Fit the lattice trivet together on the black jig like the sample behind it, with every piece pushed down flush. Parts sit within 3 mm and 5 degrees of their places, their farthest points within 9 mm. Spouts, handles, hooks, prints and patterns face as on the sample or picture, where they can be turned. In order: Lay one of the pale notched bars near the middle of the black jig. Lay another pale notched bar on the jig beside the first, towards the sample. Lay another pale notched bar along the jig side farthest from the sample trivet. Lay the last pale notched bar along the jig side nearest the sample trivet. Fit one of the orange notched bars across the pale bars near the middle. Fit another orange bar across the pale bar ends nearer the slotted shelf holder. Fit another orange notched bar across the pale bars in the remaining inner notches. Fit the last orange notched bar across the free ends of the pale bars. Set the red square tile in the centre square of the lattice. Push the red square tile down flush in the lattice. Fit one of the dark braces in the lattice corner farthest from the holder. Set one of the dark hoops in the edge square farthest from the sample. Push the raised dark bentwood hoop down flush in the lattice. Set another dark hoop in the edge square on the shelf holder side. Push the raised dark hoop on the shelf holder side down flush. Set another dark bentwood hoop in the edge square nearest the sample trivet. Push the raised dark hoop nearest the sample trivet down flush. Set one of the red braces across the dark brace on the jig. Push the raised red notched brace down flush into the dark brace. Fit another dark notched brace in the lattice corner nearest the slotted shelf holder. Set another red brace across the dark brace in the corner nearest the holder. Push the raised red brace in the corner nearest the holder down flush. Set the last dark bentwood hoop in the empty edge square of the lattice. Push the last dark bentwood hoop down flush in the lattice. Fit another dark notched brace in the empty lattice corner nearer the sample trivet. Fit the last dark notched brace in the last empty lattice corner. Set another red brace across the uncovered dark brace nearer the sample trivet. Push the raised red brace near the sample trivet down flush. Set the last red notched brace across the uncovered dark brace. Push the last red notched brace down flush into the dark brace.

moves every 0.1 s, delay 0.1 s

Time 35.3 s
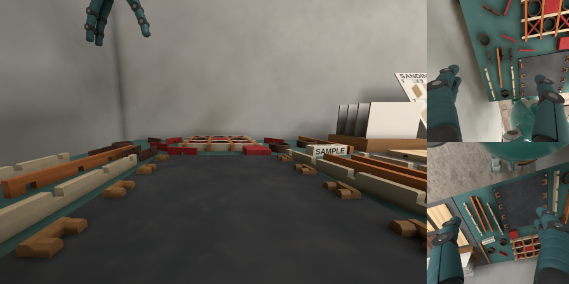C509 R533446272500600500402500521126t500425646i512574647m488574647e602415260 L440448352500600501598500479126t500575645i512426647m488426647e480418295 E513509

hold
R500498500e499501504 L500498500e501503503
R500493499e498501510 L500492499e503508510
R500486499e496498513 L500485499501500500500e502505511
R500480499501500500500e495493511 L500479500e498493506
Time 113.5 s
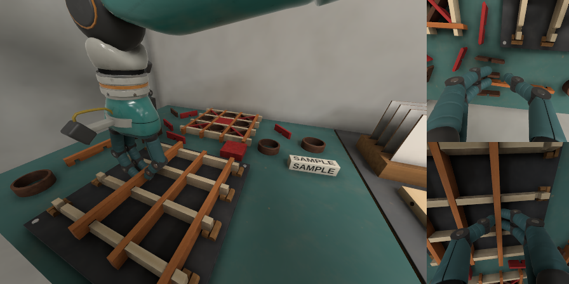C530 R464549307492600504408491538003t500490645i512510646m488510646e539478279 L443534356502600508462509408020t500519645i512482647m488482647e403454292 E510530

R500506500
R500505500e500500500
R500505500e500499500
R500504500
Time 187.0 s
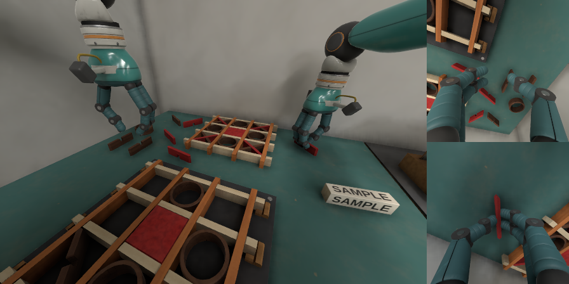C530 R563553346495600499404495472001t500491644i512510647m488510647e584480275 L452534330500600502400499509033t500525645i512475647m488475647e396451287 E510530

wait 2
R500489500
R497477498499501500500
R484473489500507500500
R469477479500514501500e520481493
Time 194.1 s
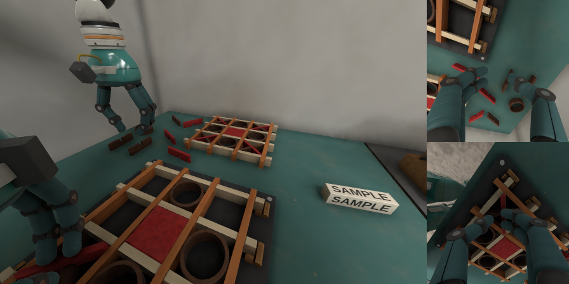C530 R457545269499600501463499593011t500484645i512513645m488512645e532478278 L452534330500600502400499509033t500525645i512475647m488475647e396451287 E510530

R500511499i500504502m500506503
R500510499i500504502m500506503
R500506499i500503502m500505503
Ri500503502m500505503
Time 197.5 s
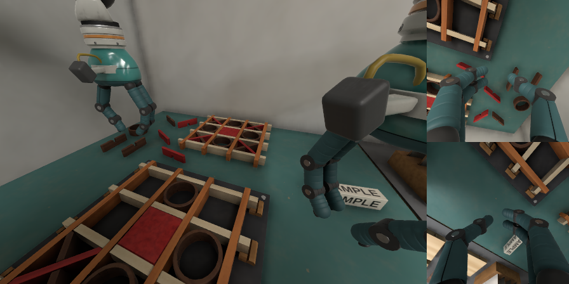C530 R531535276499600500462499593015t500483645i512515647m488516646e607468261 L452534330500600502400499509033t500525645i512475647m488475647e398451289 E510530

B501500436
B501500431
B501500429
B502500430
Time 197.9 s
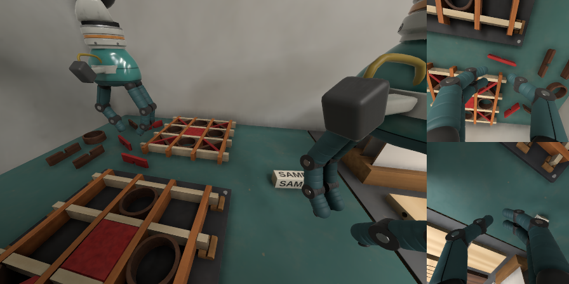C530 R531535276499600501462499593015t500483645i512515647m488516646e607468260 L452534330500600502400499509033t500525645i512475647m488475647e398451290 E510530

B502499436
B501499443
B500500455
B500500468
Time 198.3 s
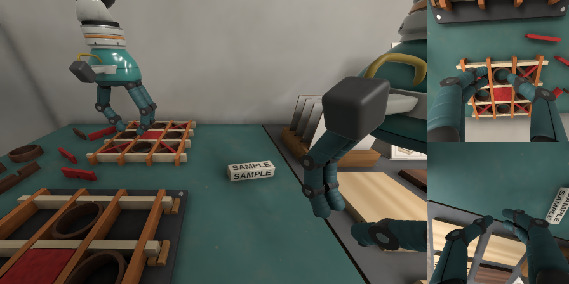C530 R531535276499600500462499593015t500483645i512515647m488516646e606468261 L452534330499600502400499509033t500525645i512475647m488475647e397451288 E510530

B500500483
hold
hold
hold
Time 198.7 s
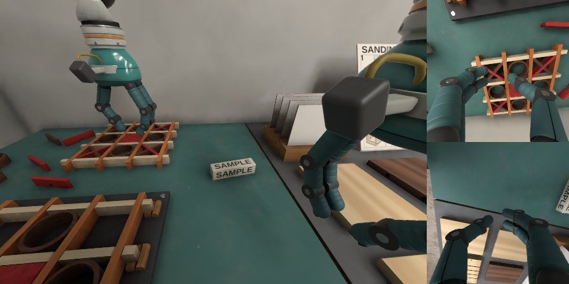C530 R531535276499600500462499593015t500483645i512515647m488516646e606468263 L452534330499600502400499509033t500525645i512475647m488475647e396451287 E510530

hold
hold
E502500
E518506
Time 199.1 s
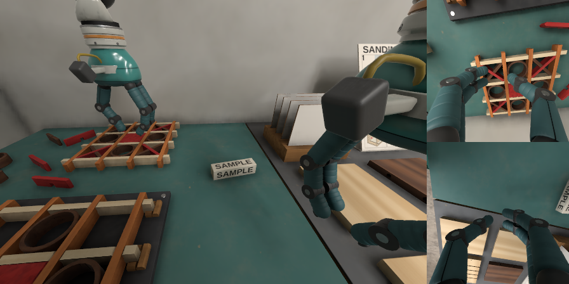C530 R531535276499600500462499593015t500483645i512515647m488516646e606468263 L452534330500600502400499509033t500525645i512475647m488475647e396451287 E510530

E547517
E579529
E600537
E601537
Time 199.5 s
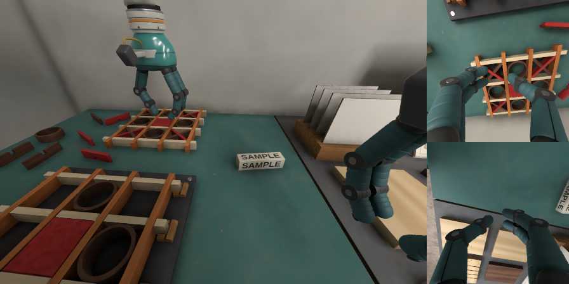C536 R543533266499600501489499599015t500483645i512515647m488516646e611466233 L481532339500600502407499536033t500525645i512475647m488475647e416449314 E526536

E581530
E549518
hold
hold
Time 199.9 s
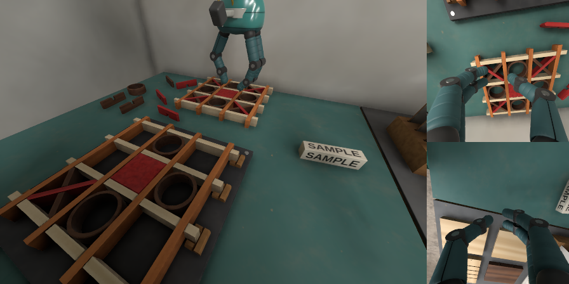C542 R551531253500600501517499599015t500483645i512515647m488516646e608464203 L512530341501600502420499560033t500525645i512475647m488475647e442447334 E542542

hold
hold
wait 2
L493501508500496500500t500495500i500505500m500505500
L485502518500491500500
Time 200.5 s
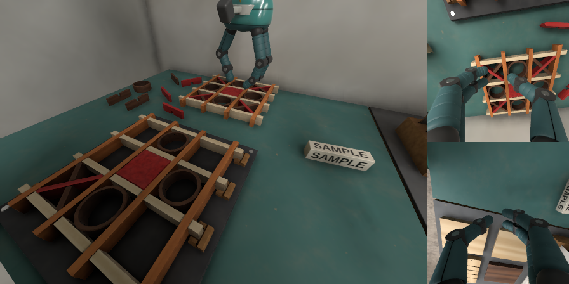C542 R551531253499600501518499598015t500483645i512515647m488516646e607464202 L513530341501600502421499561033t500525645i512475647m488475647e442447335 E542542

L476503529500485500500t500495500i500505500m500505500
L470504537500481499500t500498500i500502500m500502500
L465505541500478499500t500493498i500505499m500506499
L464505543500477500500t500498500i500503500m500503500e479501498
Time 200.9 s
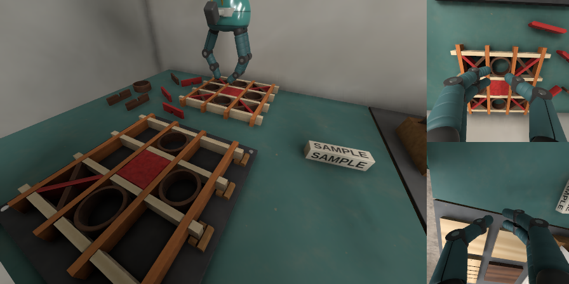C542 R551531253499600501518499598015t500483645i512515647m488516646e607464202 L501531355501600502408500540023t500520645i512480647m488480647e432448335 E542542

L464505544501477500500t500494498i500505498m500505498e484500498
L464504544501478500500t500502501i500499500m500499500e486503498
L464504544500477499500t500501501i500500501m500500501e488505498
L464505543500477499500i500499501m500499501
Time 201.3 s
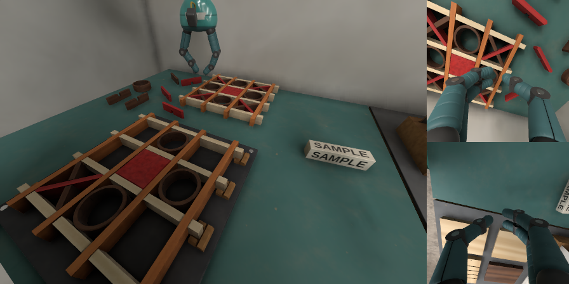C542 R551530253500600501518499598015t500483645i512515647m488516646e607464202 L485533374501600502400501506016t500516645i512484646m488484646e426449334 E542542

L463506543501477500500
L464505543501478500500
L465506542501479500500
L468507539501480500500
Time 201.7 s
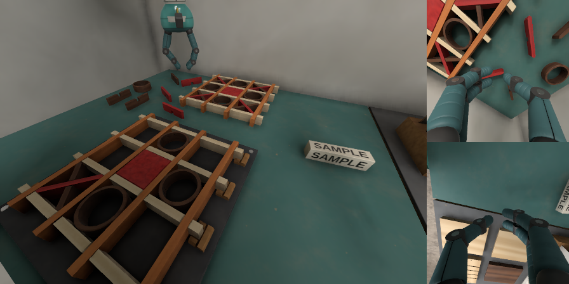C542 R551531253500600501518499598015t500483645i512515647m488516646e607464202 L468535393501600503404502472018t500518646i512483647m488483647e426455335 E542542

L477509529501484500500
L486511518501490500500
L494507508501495500500
L498502502e503499500
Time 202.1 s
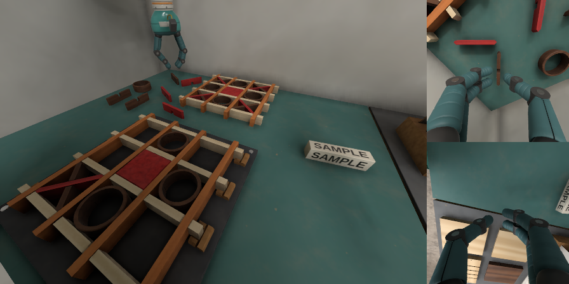C542 R551531253500600501518499598015t500483645i512515647m488516646e607464202 L459539403501600503412503452018t500518646i512483647m488483647e430461336 E542542

Le502496500
hold
hold
hold
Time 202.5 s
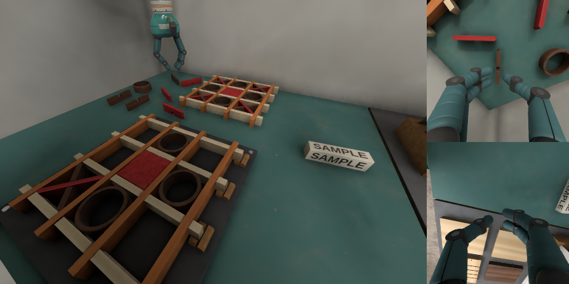C542 R551531253499600501518499598015t500483645i512515647m488516646e607465202 L459540403501600504412503452018t500518646i512483647m488483647e430460336 E542542

hold
L500500500
L500503500
L500508500500500499500
L500513500499500498500
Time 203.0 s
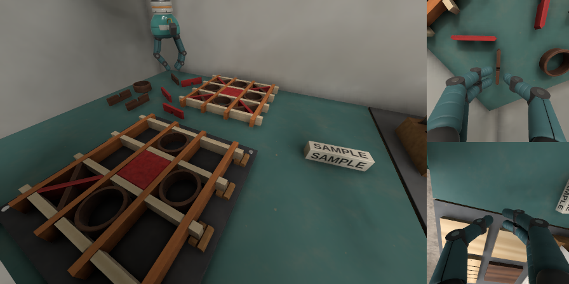C542 R551531253500600501518499598015t500483645i512515647m488516646e607464202 L459541404501600504412503452018t500518646i512483647m488483647e430461336 E542542

L500516500499499498500
L500517499
L500514500501500499500
L500509500
